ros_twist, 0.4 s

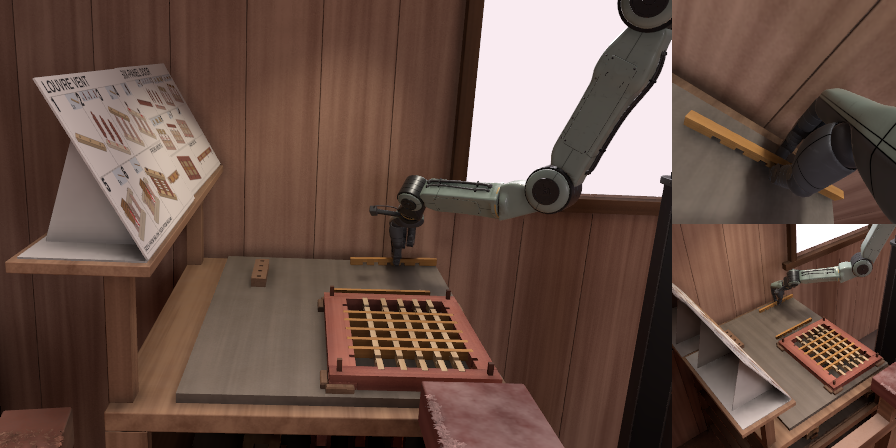R 456 -457 45, 0 -11 -99, -10 -99 11, 1, tips 19 40 149, 22 68 150, 8 53 87, -13 49 77. Base. Camera 764 1267 592, -8 -96 -26, -100 7 5

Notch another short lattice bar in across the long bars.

twist: {linear: {x: 0.014, y: 0.097, z: 0.071}, angular: {x: 0.00, y: 0.00, z: 0.49}}
gripper: {position: 0.000}
thumb: {thumb_x: 0.002, thumb_y: 0.002, thumb_z: -0.001}
index: {index_x: 0.003, index_y: -0.004, index_z: 0.000}
middle: {middle_x: -0.002, middle_y: -0.002, middle_z: -0.004}
ring: {ring_x: 0.000, ring_y: 0.000, ring_z: -0.003}
cmd_vel: {linear: {x: 0.000, y: 0.000}, angular: {z: 0.000}}
